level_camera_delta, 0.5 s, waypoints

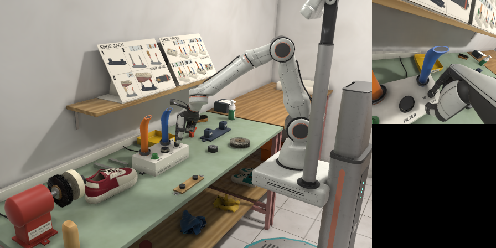R -41 644 1645, -24 97 -9, -12 6 99, 21, tips 22 37 177, 21 96 179, 9 62 104, -14 57 94, -30 56 84. Base. Camera 762, 0 32 95, 100 0 0

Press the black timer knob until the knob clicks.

R501510499499500500499t501500500i500501500m500499501r500500500l500500500 B500500500
